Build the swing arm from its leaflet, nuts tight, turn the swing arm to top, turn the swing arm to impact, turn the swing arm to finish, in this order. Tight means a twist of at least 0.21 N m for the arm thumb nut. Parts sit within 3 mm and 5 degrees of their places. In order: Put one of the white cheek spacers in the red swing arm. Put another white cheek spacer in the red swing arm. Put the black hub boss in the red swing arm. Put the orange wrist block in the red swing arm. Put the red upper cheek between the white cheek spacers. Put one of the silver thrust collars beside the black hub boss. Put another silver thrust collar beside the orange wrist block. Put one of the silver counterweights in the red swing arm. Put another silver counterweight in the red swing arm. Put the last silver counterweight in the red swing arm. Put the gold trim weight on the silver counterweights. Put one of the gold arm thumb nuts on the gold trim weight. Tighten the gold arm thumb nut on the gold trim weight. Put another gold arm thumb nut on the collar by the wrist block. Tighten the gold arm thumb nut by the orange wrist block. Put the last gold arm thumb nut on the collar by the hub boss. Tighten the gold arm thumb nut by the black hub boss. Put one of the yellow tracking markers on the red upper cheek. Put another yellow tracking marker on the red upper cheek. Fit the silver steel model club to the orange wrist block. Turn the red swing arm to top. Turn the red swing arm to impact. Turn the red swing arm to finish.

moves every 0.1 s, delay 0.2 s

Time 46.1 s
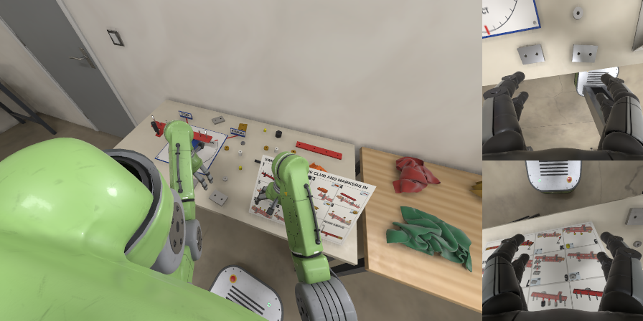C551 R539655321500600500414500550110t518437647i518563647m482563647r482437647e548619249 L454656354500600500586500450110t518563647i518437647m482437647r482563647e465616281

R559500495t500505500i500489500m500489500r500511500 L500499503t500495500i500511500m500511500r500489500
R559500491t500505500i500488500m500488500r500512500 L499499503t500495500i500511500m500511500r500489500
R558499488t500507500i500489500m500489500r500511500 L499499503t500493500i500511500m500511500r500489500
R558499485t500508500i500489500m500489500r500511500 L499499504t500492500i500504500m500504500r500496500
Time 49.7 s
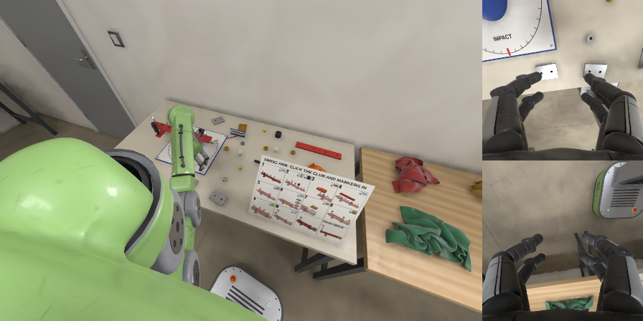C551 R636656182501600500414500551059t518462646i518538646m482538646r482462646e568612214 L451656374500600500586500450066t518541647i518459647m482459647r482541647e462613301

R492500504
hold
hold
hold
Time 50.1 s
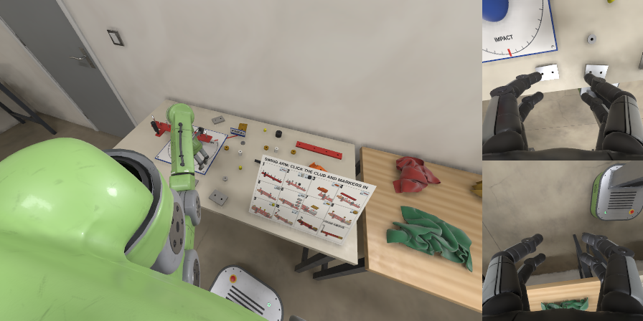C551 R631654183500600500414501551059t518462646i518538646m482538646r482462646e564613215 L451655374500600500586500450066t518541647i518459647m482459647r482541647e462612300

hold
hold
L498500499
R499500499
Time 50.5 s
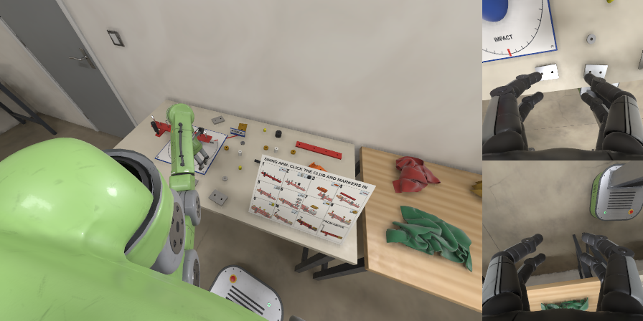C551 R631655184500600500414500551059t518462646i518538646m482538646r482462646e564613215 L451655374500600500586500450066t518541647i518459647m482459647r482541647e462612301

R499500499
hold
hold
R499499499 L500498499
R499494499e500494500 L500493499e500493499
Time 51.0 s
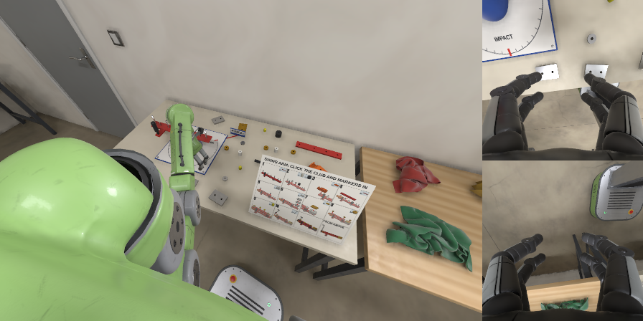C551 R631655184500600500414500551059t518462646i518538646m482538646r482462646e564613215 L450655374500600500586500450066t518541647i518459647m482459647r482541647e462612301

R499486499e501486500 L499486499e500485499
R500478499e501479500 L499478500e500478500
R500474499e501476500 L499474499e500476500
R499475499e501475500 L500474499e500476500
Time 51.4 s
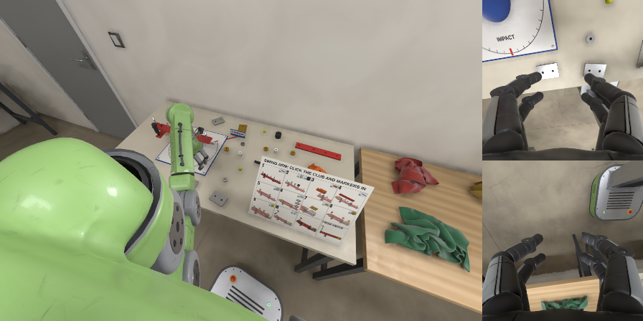C551 R631654184500600500414500551059t518462646i518538646m482538646r482462646e564614215 L450654374500600500586500449066t518541647i518459647m482459647r482541647e462613300

R499479499e500478500 L500480499e500479499
R499488499e500486500 L500488500e500486499
L499495499
hold
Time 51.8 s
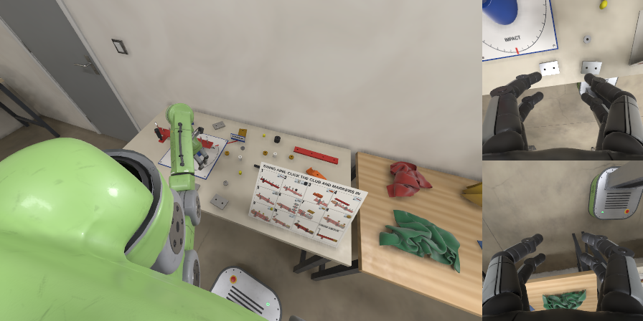C551 R631655184500600500414500551059t518462646i518538646m482538646r482462646e564613215 L450655374500600500586500449066t518541647i518459647m482459647r482541647e462612301

R500499500
hold
hold
B502500501
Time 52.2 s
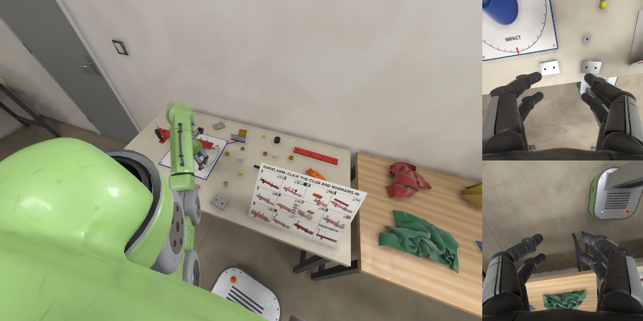C551 R631654184500600500414500551059t518462646i518538646m482538646r482462646e564613215 L450655374500600500586500450066t518541647i518459647m482459647r482541647e462611300

B509501504
L500500500 B519502507
B529503511
B538503515
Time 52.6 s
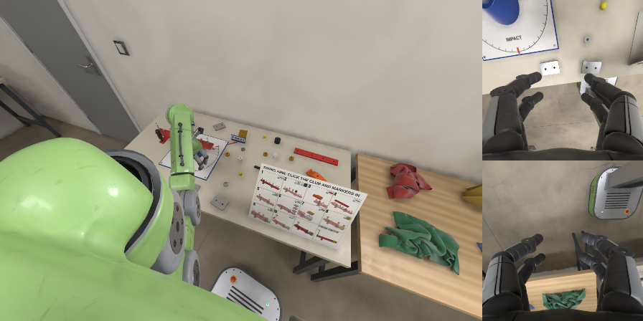C551 R632654185500600500414500551059t518462646i518538646m482538646r482462646e565613217 L451654375500600500586500450066t518541647i518459647m482459647r482541647e462612303

B546504519
B552505521
B556506523
B559506524
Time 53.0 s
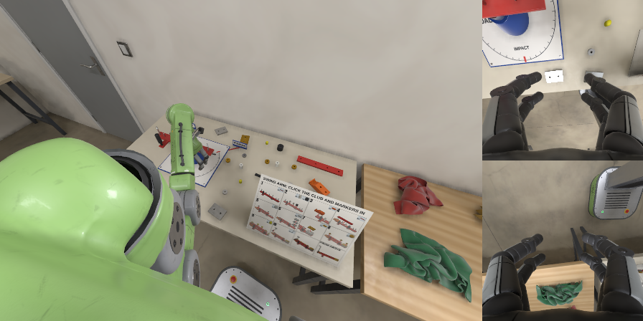C551 R631654184500600500414500551059t518462646i518538646m482538646r482462646e564613216 L450654374500600500586500450066t518541647i518459647m482459647r482541647e462612301

B559506524
B558506523
B555506522
B551505521
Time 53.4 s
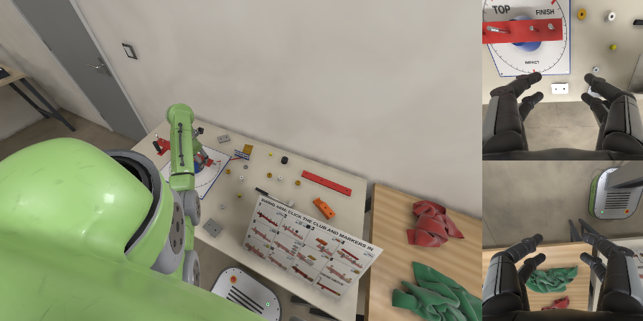C551 R631654184500600500414500551059t518462646i518538646m482538646r482462646e564613215 L450655374500600500586500450066t518541647i518459647m482459647r482541647e461612300

B545504518
B537503515
B527502511
B517501507
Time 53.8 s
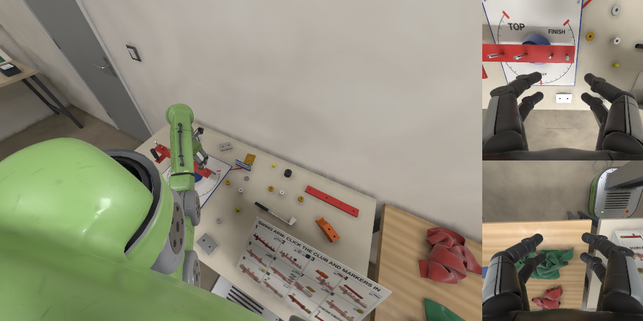C551 R631654183500600499414500551059t518462646i518538646m482538646r482462646e564613214 L450655373500600499586500450066t518541647i518459647m482459647r482541647e461611299

hold
hold
hold
hold
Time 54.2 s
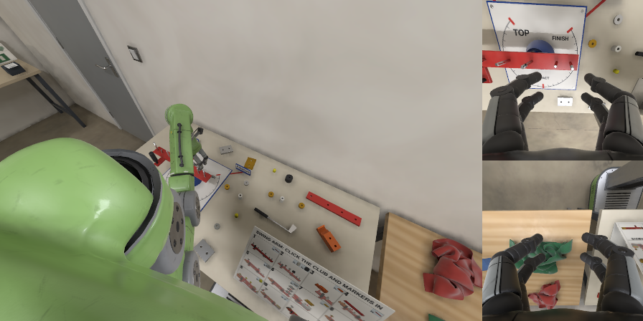C551 R631654183500600500414500551059t518462646i518538646m482538646r482462646e564613214 L450655373500600500586500450066t518541647i518459647m482459647r482541647e461611299

hold
hold
hold
hold
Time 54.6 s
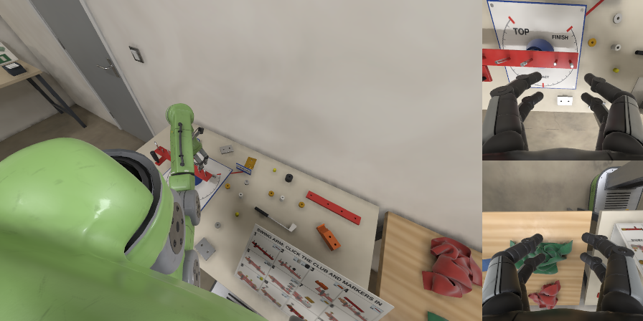C551 R631654184500600500414500551059t518462646i518538646m482538646r482462646e565613216 L450654374500600500586500450066t518541647i518459647m482459647r482541647e462611301

hold
hold
L510505495500505500500t500494500i500506500m500506500r500494500
L522512492500510500500t500489500i500511500m500511500r500489500
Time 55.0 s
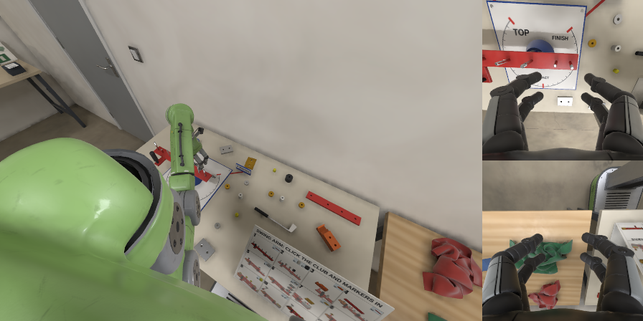C551 R631654184500600500414500551059t518462646i518538646m482538646r482462646e564613215 L450655374500600500586500450066t518541647i518459647m482459647r482541647e462611300

L534520488500515500500t500488500i500512500m500512500r500488500
L540525486500518500500t500497499i500505499m500505499r500495499
L543530485500519500500t500487497i500519495m500519495r500481495
L542534485500518499500t500496500i500504500m500504500r500496500
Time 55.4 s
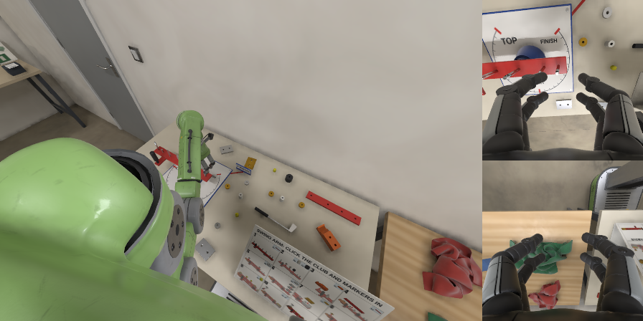C551 R631654184500600500414500551059t518462646i518538646m482538646r482462646e564613215 L463662370499600500575500434044t518530646i518470647m482470647r482530647e465616295

L540538485500518499500t500491498i500513497m500513497r500487497
L538539486500518499500t500503501i500495502m500495502r500505502
L537540487500517499500
L535541488501516499500t500504502
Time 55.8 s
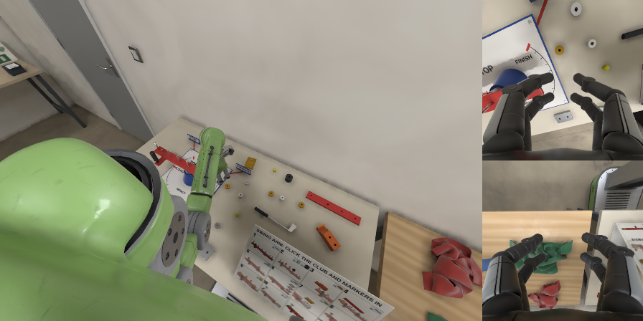C551 R631654184500600500414500551059t518462646i518538646m482538646r482462646e564613215 L478675365499600500558500419026t518522645i518480645m482480645r482520645e468622290

L532539488501515499500t500501501
L527534490501512499500
L519527493500508499500
L510521496500505499500
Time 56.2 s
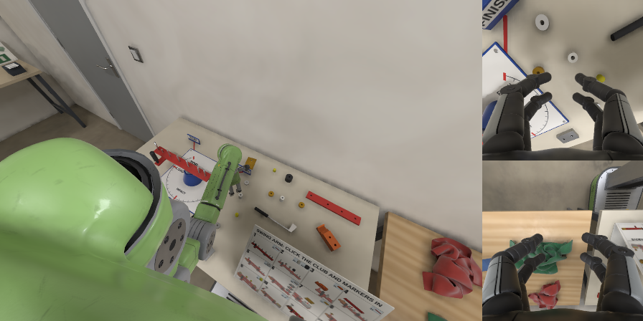C551 R631654184500600500414500551059t518462646i518538646m482538646r482462646e564613215 L492691360500600500539500408036t518526647i518474646m482474646r482526646e470628286

Re500499500 L503512498e500508499
hold
hold
hold
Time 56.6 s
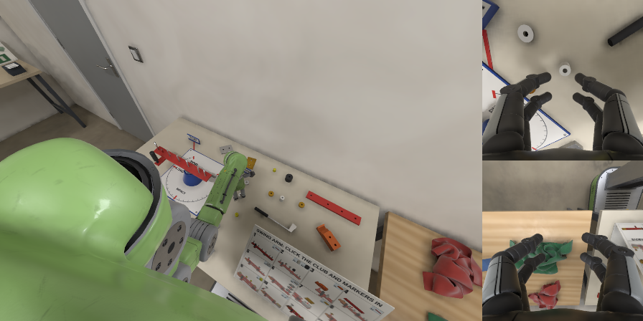C551 R631654184500600500414500551059t518462646i518538646m482538646r482462646e564612215 L496698359500600500533500405036t518526647i518474646m482474646r482526646e471630286

L500508498
L501516497
L501519497
L500518498
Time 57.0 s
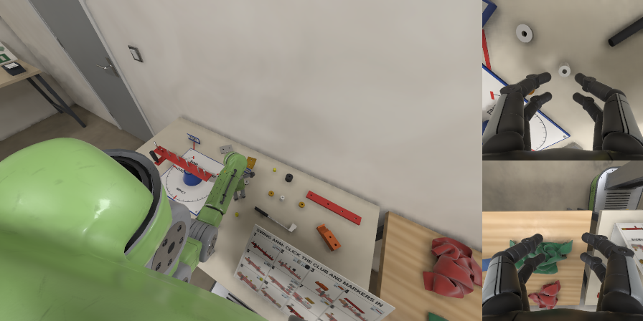C551 R631654184500600500414500551059t518462646i518538646m482538646r482462646e564612215 L496701358500600500533500406036t518526647i518474646m482474646r482526646e471631286

L500515499
L499511499
hold
hold
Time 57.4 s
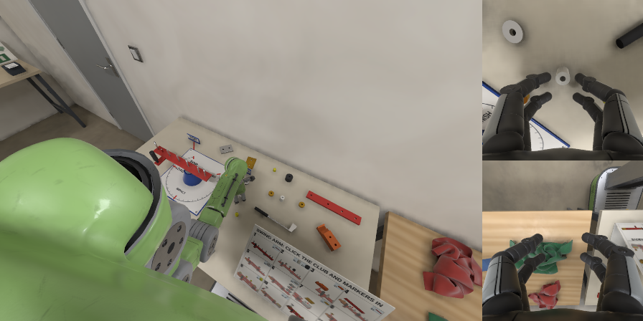C551 R631654184500600500414500551059t518462646i518538646m482538646r482462646e564612215 L497708358500600500533500406036t518526647i518474646m482474646r482526646e471633286

hold
hold
L500500500t500494500i500505500m500505500r500495500
Lt500489500i500511500m500511500r500489500
Lt500488500i500512500m500512500r500488500
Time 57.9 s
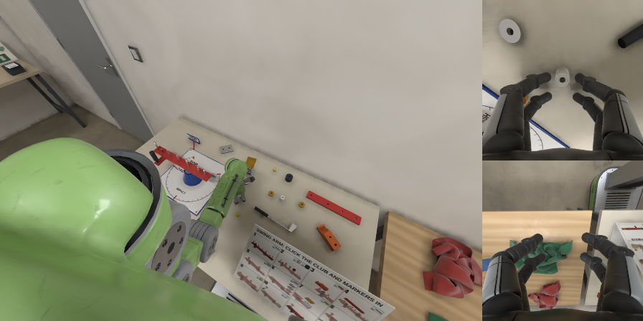C551 R631654184500600500414500551059t518462646i518538646m482538646r482462646e564612215 L497708358500600500533500406035t518526647i518474646m482474646r482526646e471633286

Lt500497499i500504499m500504499r500496499
Lt500493497i500511496m500510496r500490496
Lt500487494i500519491m500517492r500483492
Lt500485493i500522490m500519491r500481491
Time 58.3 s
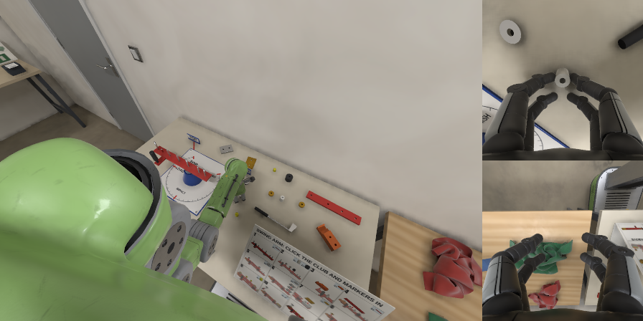C551 R631654184500600500414500551059t518462646i518538646m482538646r482462646e564612215 L497708358500600500533500406018t518517646i518483646m482486645r482514645e471633286

Lt500484494i500522491m500514494r500486494
hold
hold
hold
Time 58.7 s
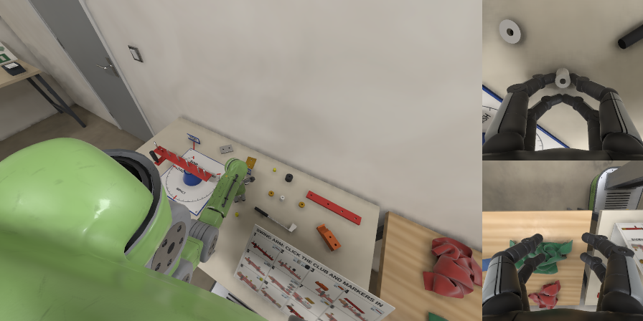C551 R631654184500600500414500551059t518462646i518538646m482538646r482462646e564612215 L497708358500600500533500406015t518515646i518484646m482494642r482506642e471633286

hold
L499491499
L499483500
L499480500
L499484499
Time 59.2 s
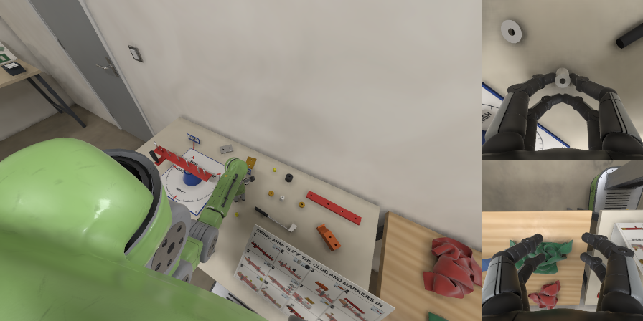C551 R631654184500600500414500551059t518462646i518538646m482538646r482462646e564612215 L497705358500600500533500406015t518515646i518484646m482494642r482506642e471632286

L499490499
hold
hold
hold
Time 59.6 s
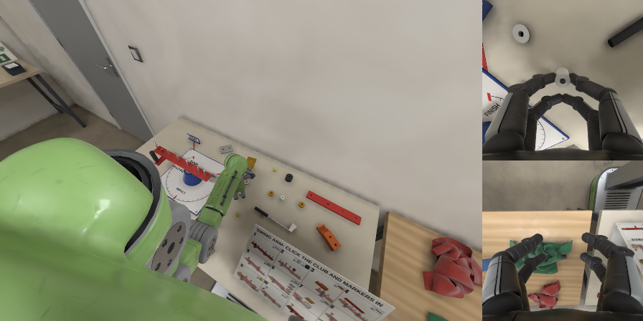C551 R631654184500600500414500551059t518462646i518538646m482538646r482462646e564612215 L497701358500600500533500406015t518515646i518484646m482494642r482506642e471631285

hold
B501500500
B509499500
B521499500
B534498500
B540497500
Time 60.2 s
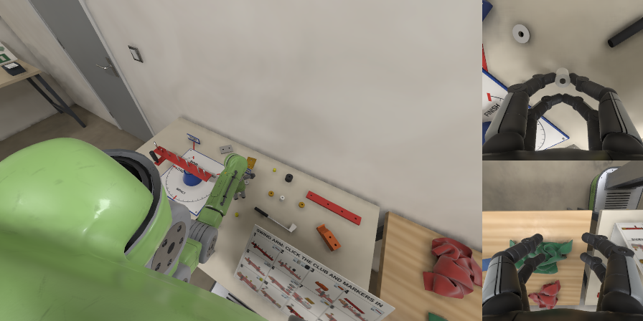C551 R631654184500600500414500551059t518462646i518538646m482538646r482462646e565612216 L497700358500600500533500406015t518515646i518484646m482494642r482506642e472631286

B538497500
B527498500
B513499500
hold
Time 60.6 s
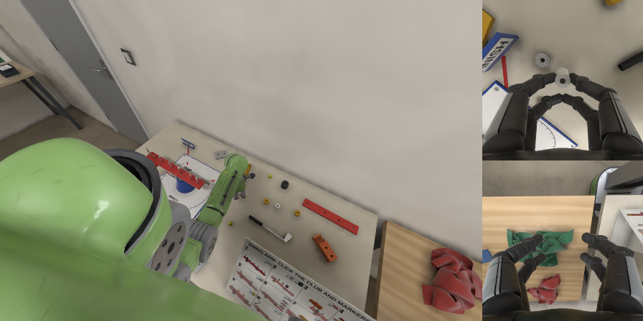C551 R631654183500600499414500550059t518462646i518538646m482538646r482462646e563612214 L496701357500600499533499406015t518515646i518484646m482494642r482506642e470631284

hold
hold
hold
hold
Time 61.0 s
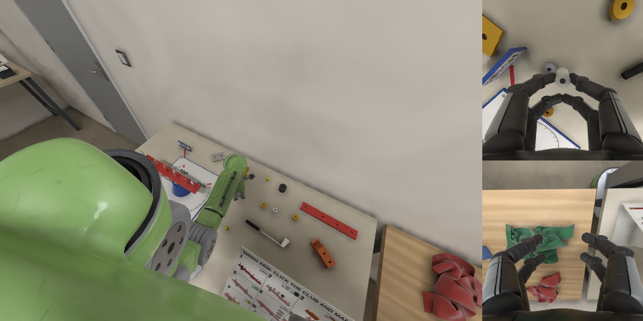C551 R630654183500600500414500551059t518462646i518538646m482538646r482462646e564612215 L496700357500600500533500406015t518515646i518484646m482494642r482506642e470631284

hold
hold
hold
hold
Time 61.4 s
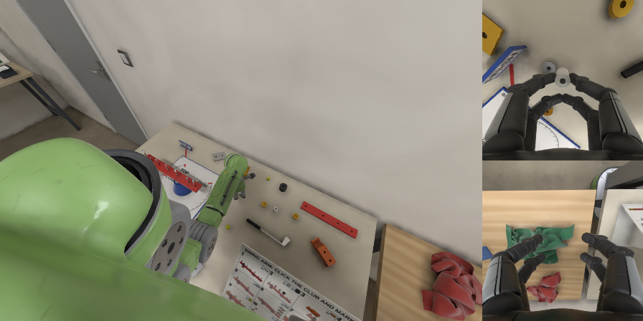C551 R631654184500600500414500551059t518462646i518538646m482538646r482462646e564612215 L497701358500600500533500406015t518515646i518484646m482494642r482506642e471631285

L496497499
L489493506500499500500
L479487513500498500500
L467480517500497500500
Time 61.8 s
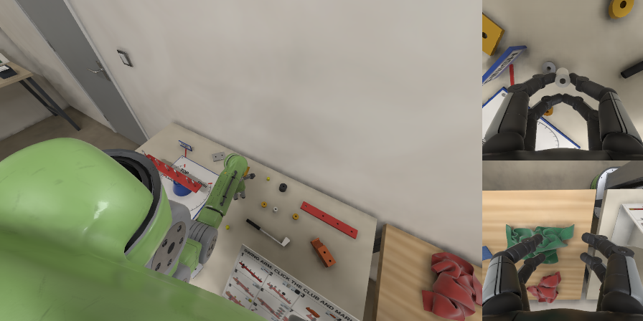C551 R631654184500600500414500551059t518462646i518538646m482538646r482462646e564612216 L496700358500600500533500406015t518515646i518484646m482494642r482506642e471631287

L458476519500496500500
L453473519500495500500
L452472517500496500500
L451472515500496501500
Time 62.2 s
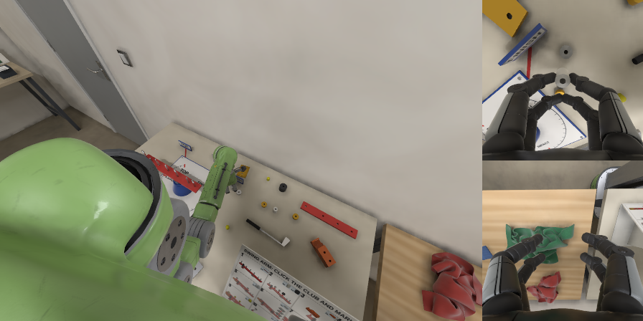C551 R631654184500600500414500551059t518462646i518538646m482538646r482462646e564612215 L482692365501600500537500407015t518515646i518484646m482494642r482506642e468628289

L451473515500496501500
L451473514500495501500
L451474514500495501500
L450474513500495501500
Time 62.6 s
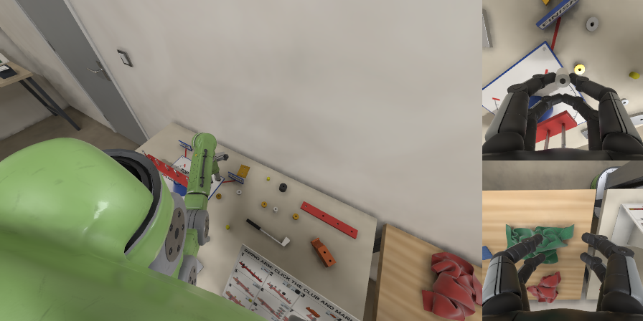C551 R631654184500600500414500551059t518462646i518538646m482538646r482462646e564612215 L465682371501600500542500409015t518515646i518484646m482494642r482506642e466625294

L449475512500496501500e484489520
L448477511500496501500e482489521
L448479511500495501500e480488521
L447480510500495500500e478487520
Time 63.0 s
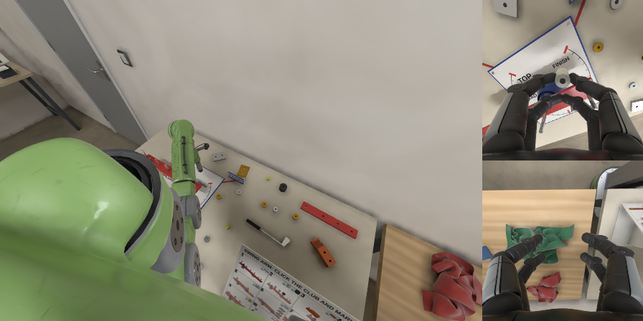C551 R631653184500600500414500551059t518462646i518538646m482538646r482462646e564611215 L441670377501600500549500413015t518515646i518484646m482494642r482506642e458619304

L446482509500495500500e476486519
Re500499500 L446485509501495501500e474487520
L445487509501495501500
L444490508500496501500
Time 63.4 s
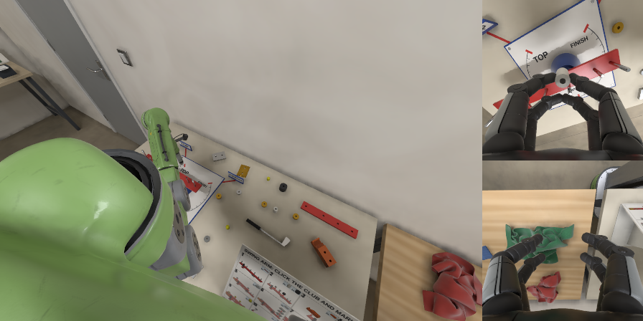C551 R631653184500600500414500551059t518462646i518538646m482538646r482462646e564611215 L422663380501600500554499416015t518515646i518484646m482494642r482506642e450614310

L444491507500496501500
L449493505501496501500
L456495504501496501500
L470501502501497501500
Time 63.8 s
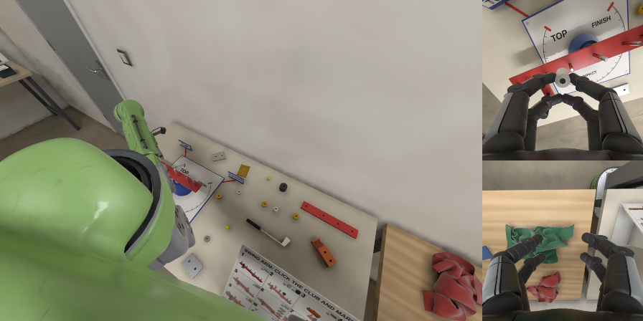C551 R631653184500600500414500551059t518462646i518538646m482538646r482462646e564611215 L400659384501600499559499419015t518515646i518484646m482494642r482506642e438607319

L483506501
L494507500501499501500
hold
L501499499
